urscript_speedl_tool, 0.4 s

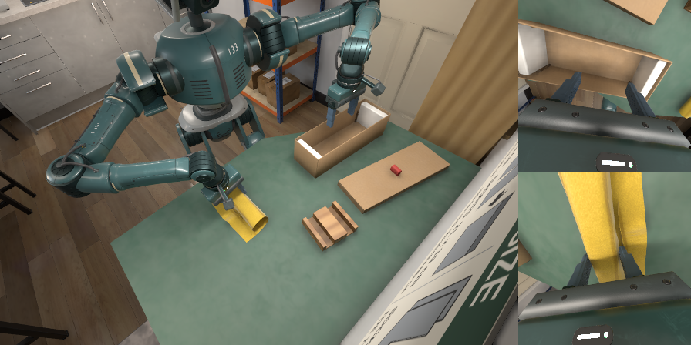R -132 655 413, 22 96 17, -75 28 -60, 50. L 211 539 620, -1 100 0, -82 0 -57, 80. Base. Camera 700, -7 79 61, 100 9 0

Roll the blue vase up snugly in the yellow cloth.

speedl(in_tool([-0.002, -0.010, 0.012, 1.18, 0.01, 0.00]), a=5) # right
rq_move(147) # right
speedl(in_tool([0.000, 0.000, 0.000, 0.00, 0.00, 0.00]), a=5) # left
rq_move(69) # left
set_base([0.000, 0.000, 0.000])
